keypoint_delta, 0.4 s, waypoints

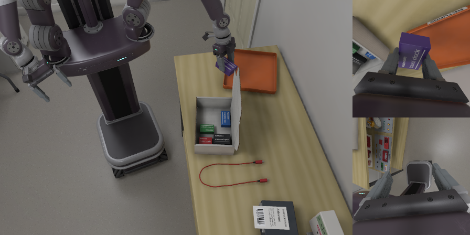R -501 858 726, 39 91 -15, -84 29 -45, 94. L 181 981 951, 18 96 -20, 72 1 70, 53. Base. Camera 1115, -4 83 56, 100 5 0

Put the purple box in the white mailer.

R499500500501500500501500500 L426499459479505529511505515 B500500500
